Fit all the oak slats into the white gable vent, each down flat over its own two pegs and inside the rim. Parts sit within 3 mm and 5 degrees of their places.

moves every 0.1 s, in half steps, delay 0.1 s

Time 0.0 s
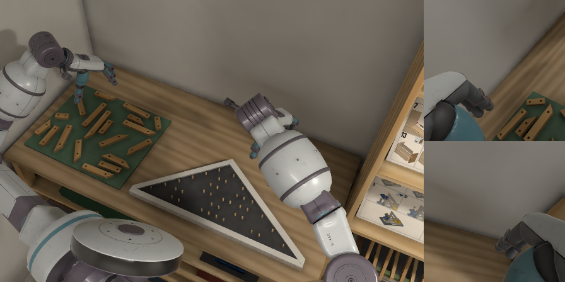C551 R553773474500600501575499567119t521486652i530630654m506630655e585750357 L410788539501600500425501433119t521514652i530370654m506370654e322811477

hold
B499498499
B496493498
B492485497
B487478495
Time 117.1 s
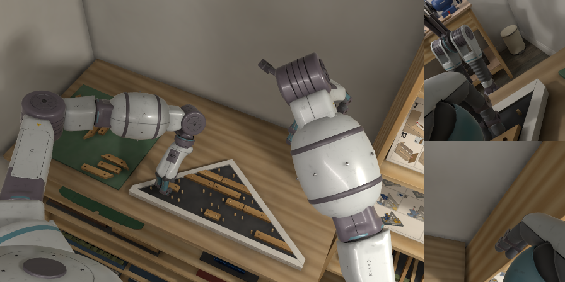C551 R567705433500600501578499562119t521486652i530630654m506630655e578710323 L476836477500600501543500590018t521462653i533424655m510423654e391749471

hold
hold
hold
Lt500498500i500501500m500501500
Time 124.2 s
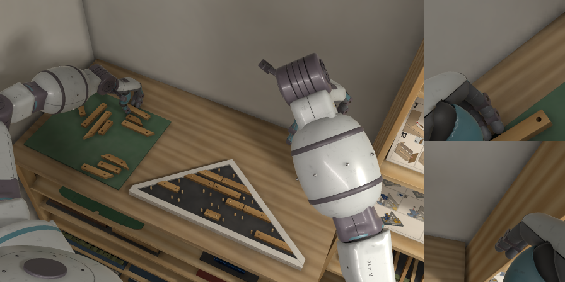C551 R567705433500600501578499562119t521486652i530630654m506630655e579710323 L434839570500600500447500415023t521464652i533420654m509420654e358742462

Lt500499500m500501500
hold
hold
L500498500
L500492500
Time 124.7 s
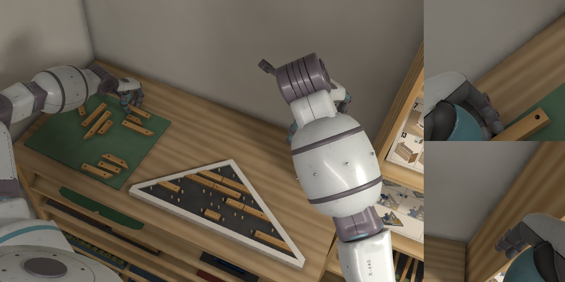C551 R567705433500600501578499562119t521486652i530630654m506630655e579710323 L434839570500600500447500415020t522462652i533420654m509421654e358741462

L500484500
L500474500
L504466495500502500500
L512458485500510500500
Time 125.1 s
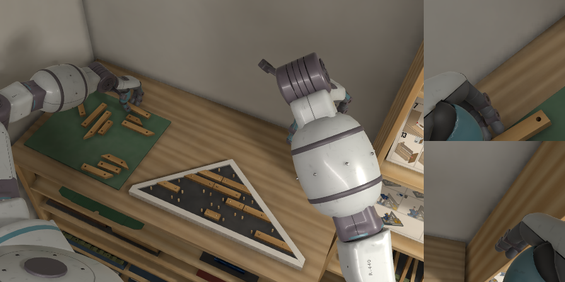C551 R567705433500600501578499562119t521486652i530630654m506630655e579710323 L434836570500600500447500415020t522462652i533420654m509422654e356741462

L525458469500520500500
L539466448500532500500t500501501m500501501
L552476431498544499500t500499501i500503501m500504501
L564484418498554499500t500498501
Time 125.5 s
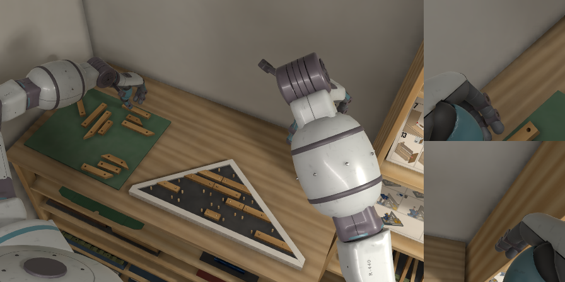C551 R567705433500600501578499562119t521486652i530630654m506630655e579710323 L440827561500600501432501427020t522462653i533421654m509422655e351738459

L571490407498560499500t500496500i500504500m500506499
L574494404496562499500t500495500i500506500m500506500e509496505
L560496423496550499500t500496500i500506500m500505500
L533496461t500496500i500506500m500505500
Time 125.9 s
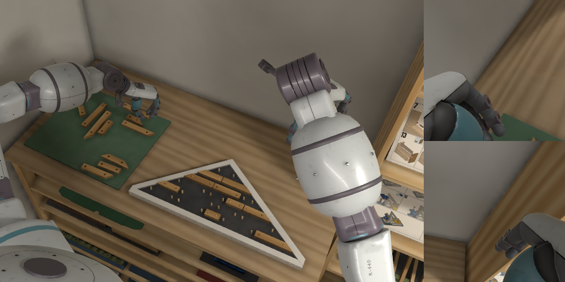C551 R567705433500600501578499562119t521486652i530630654m506630655e578710323 L453825544500600501410500457011t522459653i534425655m509429654e351738459

L507502489498506499500t499496500i500506500m500506500
Lt499496500i500506500m500504500
Lt500496500
L498500501500498500500t500501500i500497499m500494499
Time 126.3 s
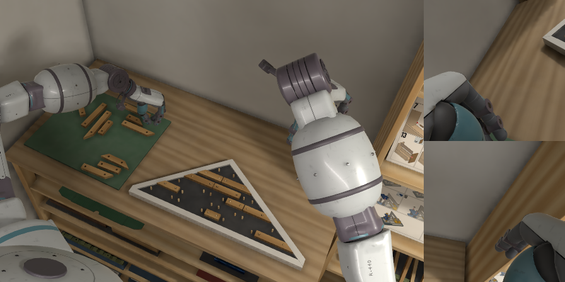C551 R567705433500600501578499562119t521486652i530630654m506630655e578710323 L457825540500600501406500467000t521453653i534434655m509435655e352738460

L493500511500492500500t500506500i500491500m500490500
L485500523500482500500t500509500i500487501m500488500
L472502540500470500500t500510500i500489500m500489500
L462502556500458500500
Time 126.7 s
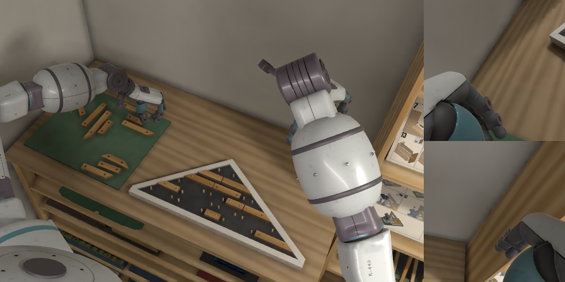C551 R567705433500600501578499562119t521486652i530630654m506630655e578710323 L455825543500600501409500458014t521459653i534424655m509424654e352738460

L452502568500448500500t500504500
L449508571502444501500
L455520566502448501500
L464528556502458501500
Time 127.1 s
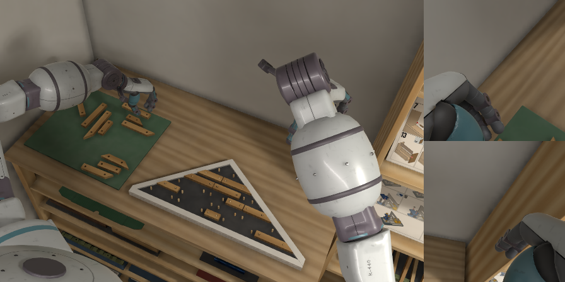C551 R567705433500600501578499562119t521486652i530630654m506630655e578710323 L445826557500600500431500428024t521464653i534420655m509419654e352738460

R502502501 L471524544502468501500
L479516532502476501500
L486508519502484501500
L491504510502490501500
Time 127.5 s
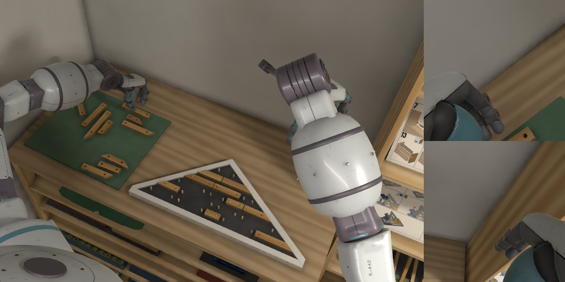C551 R567705433500600501578499562119t521486652i530630654m506630655e578710323 L439830566501600499448500414024t521464653i534420655m509419654e355739461

L495502505
L499500504499498502500
L499500502
hold
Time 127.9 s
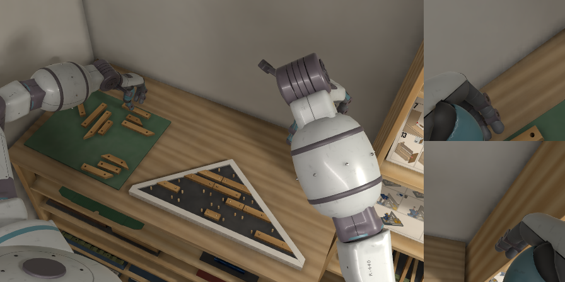C551 R567705433500600501578499562119t521486652i530630654m506630655e578710322 L438831567500600499451500413024t521464653i534420655m509419654e355739461

hold
hold
L503502503t500502500i500498500m500498500
L505508505
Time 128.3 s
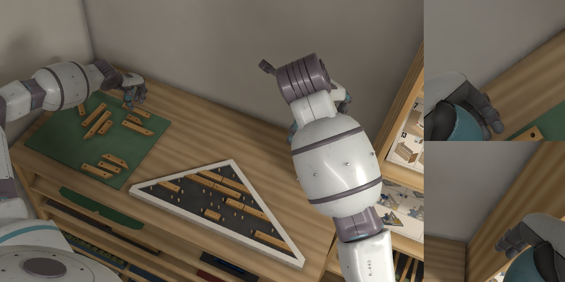C551 R567705433500600501578499562119t521486652i530630654m506630655e578710323 L438831567500600500451500413025t521465653i534419655m509418654e355739461

L507516506502500499500t500502500
L507522506e513500506
L506526502
L502524501
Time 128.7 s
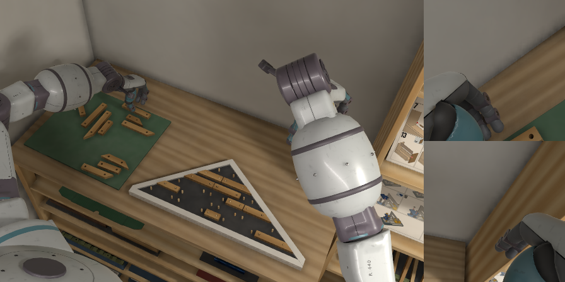C551 R567705433500600501578499562119t521486652i530630654m506630655e578710322 L440835568501600501451501413028t521466653i534418655m509417654e358740462

L496524499
L498516501
L503506503
L505502505
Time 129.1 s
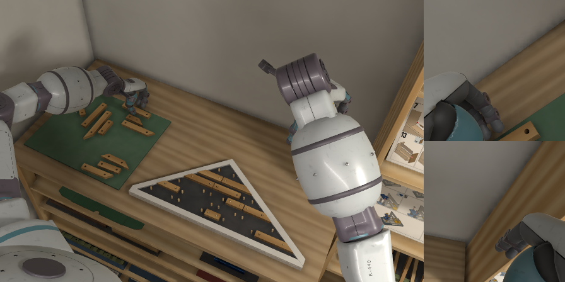C551 R567705433500600501578499562119t521486652i530630654m506630655e578710322 L439838568500600501451501413028t521467653i534418655m509417654e359741463

L506500508
L506500508
L505500505
hold
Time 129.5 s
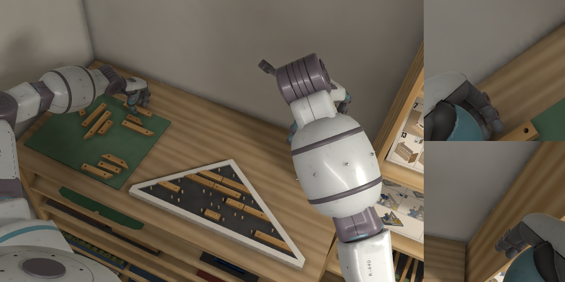C551 R567705433500600501578499562119t521486652i530630654m506630655e578710322 L441839570501600500451501413029t521467653i534418655m509417654e361742464

L496500499
L495502495
L495504495
L497506495
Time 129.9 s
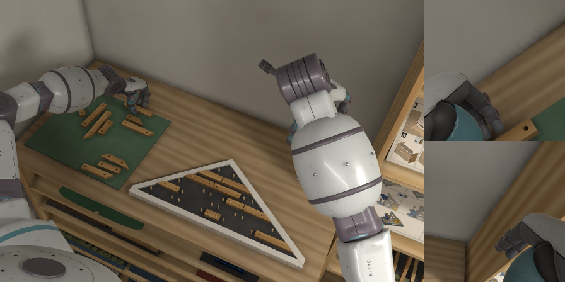C551 R567705433500600501578499562119t521486652i530630654m506630655e578710322 L440839569500600501451501413029t521467653i534418655m509417654e360742463

L499506498
L500506500
hold
hold
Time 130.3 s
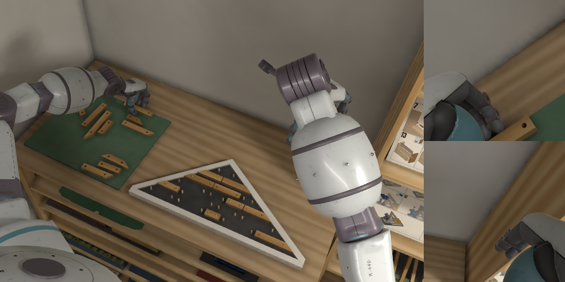C551 R567705433500600501578499562119t521486652i530630654m506630655e578710322 L440839569500600500451501413029t521467653i534418655m509417654e360742463

hold
hold
L500506500
hold
L500508500
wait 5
L499506502t501497500i500503500m500503500
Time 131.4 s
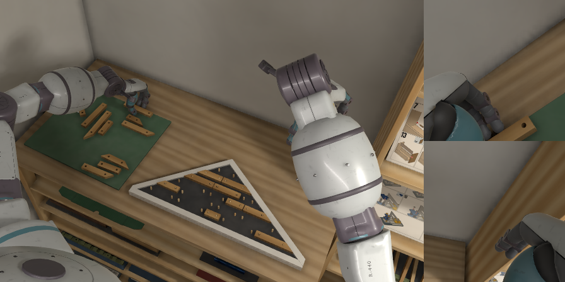C551 R567705433500600501578499562119t521486652i530630654m506630655e578710322 L440840568500600500451500413028t521466653i534418655m509417654e360742463

Lt500495500i500505500m500504500
Li500505500m500504500
Lt500495500i500505500m500505500
Lt500495500i500505500m500504500
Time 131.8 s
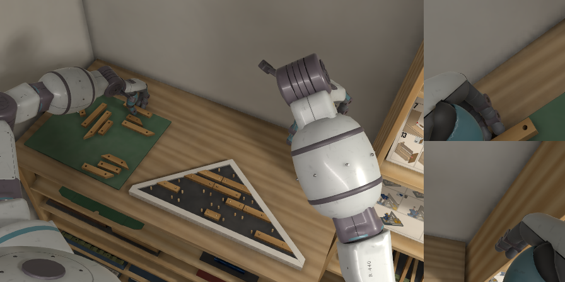C551 R567705433500600501578499562119t521486652i530630654m506630655e578710322 L440839568500600500451500413022t521464653i534423655m509421654e360742463

Lt500498500i500503500m500505500
Lt501497499i500501499m500500499
Lt501495498i499501499m500500499
hold
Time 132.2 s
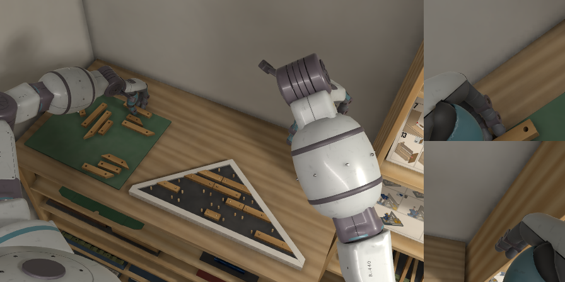C551 R567705433500600501578499562119t521486652i530630654m506630655e578710322 L440839569500600500451500413019t521464654i534424655m509423654e360742463

Li500502500m500502500
Li500503500
hold
L500506500
